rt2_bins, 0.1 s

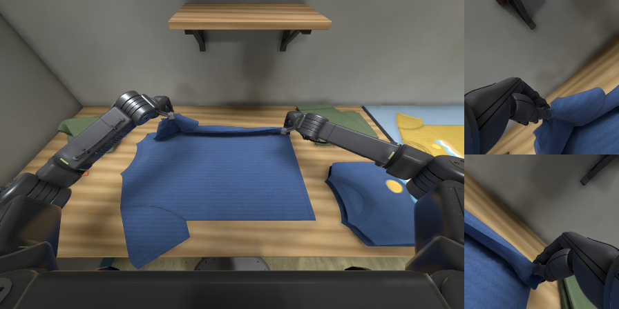R 642 -240 62, 33 0 -94, 94 0 33, 0, tips 13 32 105, 19 42 106, 4 41 106, -11 38 102, -23 40 92. L 627 243 138, 33 0 -94, -94 0 -33, 0, tips 13 -34 106, 18 -45 106, 3 -41 106, -11 -38 103, -24 -40 92. Base. Head 0 52. Camera 128 0 523, 61 0 -79, 0 -100 0

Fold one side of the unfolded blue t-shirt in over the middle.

0 133 128 128 128 128 128 255 128 128 128 128 128 128 128 128 128 128 128 128 128 128 128 133 128 128 128 128 128 255 128 128 128 128 128 128 128 128 128 128 128 128 128 128 128 123 128 128 128 128
